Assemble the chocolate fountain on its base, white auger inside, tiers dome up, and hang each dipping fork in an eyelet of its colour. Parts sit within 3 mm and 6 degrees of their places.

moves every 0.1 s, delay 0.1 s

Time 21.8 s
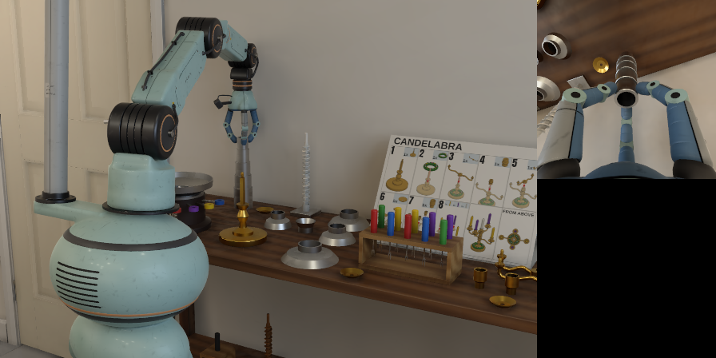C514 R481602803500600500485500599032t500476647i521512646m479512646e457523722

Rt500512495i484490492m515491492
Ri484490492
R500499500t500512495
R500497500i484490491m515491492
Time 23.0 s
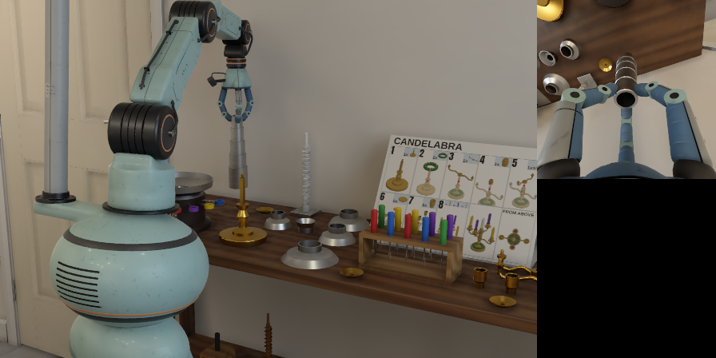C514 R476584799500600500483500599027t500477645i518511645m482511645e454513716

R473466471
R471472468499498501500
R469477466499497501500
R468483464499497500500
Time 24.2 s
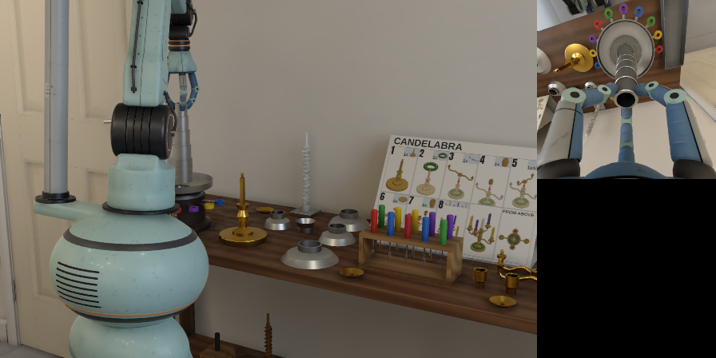C514 R440570758501600500474500597027t500478645i518511645m482511645e438481675

R495502494
hold
hold
R500498500
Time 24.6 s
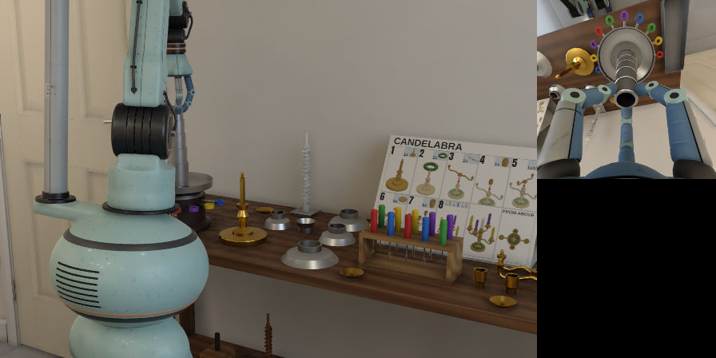C514 R438572755500600500474500596027t500477645i518511645m482511645e438480673

hold
hold
hold
hold
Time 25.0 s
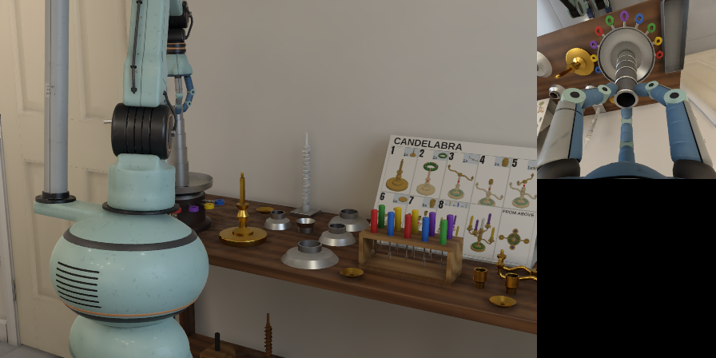C514 R438572755500600500474500596027t500477645i518511645m482511645e438480673

hold
R500499500
hold
R500500500
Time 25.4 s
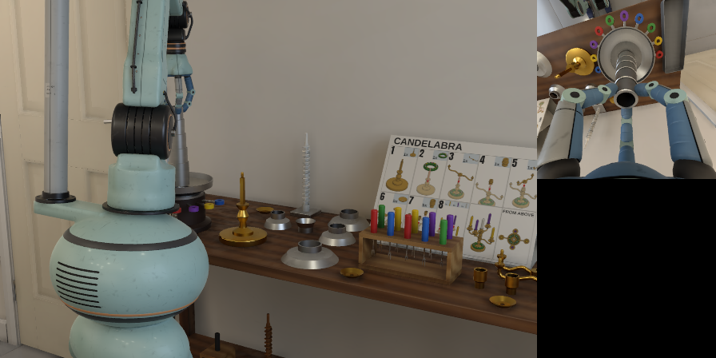C514 R438572755500600500474500596027t500477645i518511645m482511645e438480673

hold
hold
R500499499
hold
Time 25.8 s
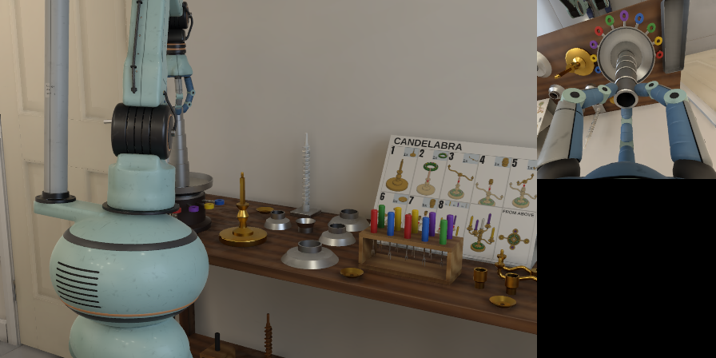C514 R438573755500600500474500596027t500477645i518511645m482511645e438480673

hold
hold
hold
Ri478484485m519489489
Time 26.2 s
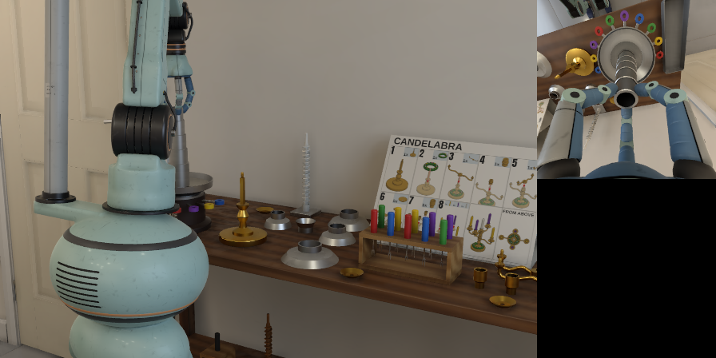C514 R438573755500600500474500596027t500477645i518511645m482511645e438480673

hold
hold
R500501500
R500504500
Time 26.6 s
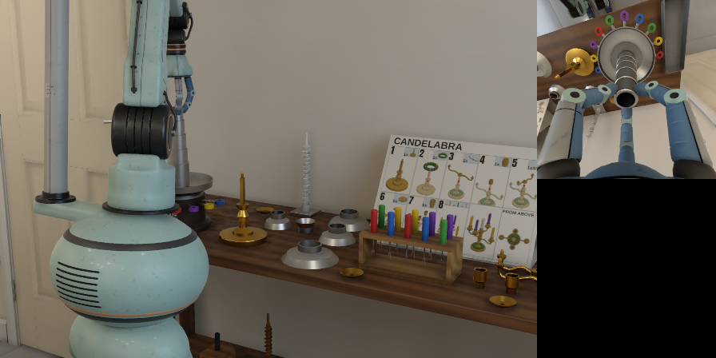C514 R438573755500600500474500596027t500477645i518510645m482511645e438480673

R500508500
R500509500
R501508499
R501506499
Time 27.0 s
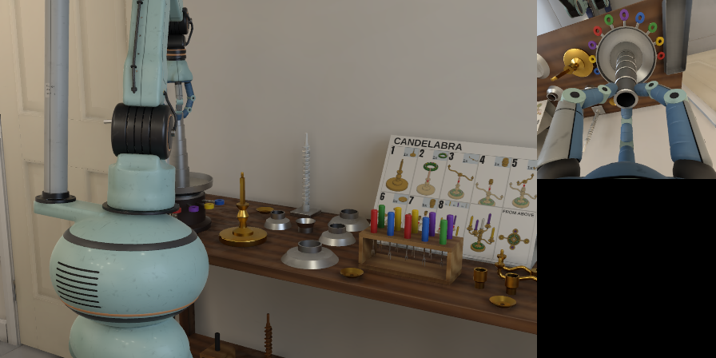C514 R438577755500600500474500596027t500477645i518510645m482511645e438481675

R500502500501499501500
hold
R500499500500500500500m518489490
hold
